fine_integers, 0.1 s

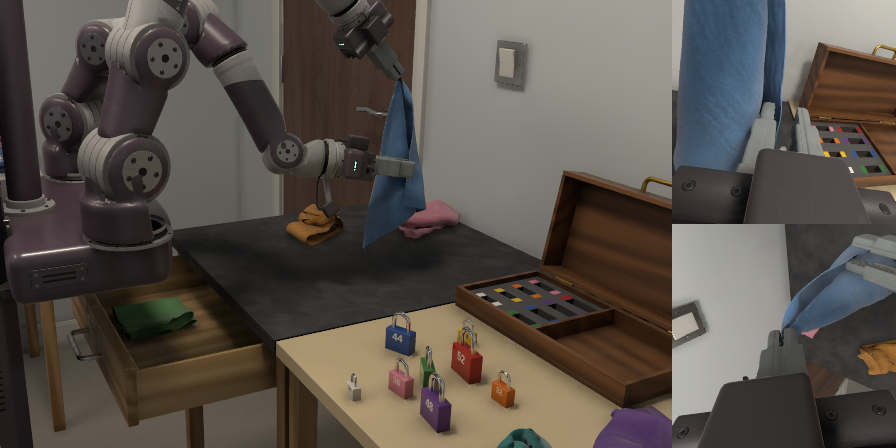R 563 -102 1197, 66 1 -75, -75 -9 -66, 3. L 562 -157 1032, 96 -23 -15, -22 -97 8, 19. Base. Camera -171 -1282 1363, 45 84 -31, 89 -46 2
56309,-10200,119742,-18934,17209,-7124,255,56187,-15706,103188,22338,-1631,18982,1919,0,0,0

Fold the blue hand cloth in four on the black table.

56291,-10206,119756,-18937,17211,-7131,530,55999,-15882,101163,21914,-2788,18915,1919,-1,0,0
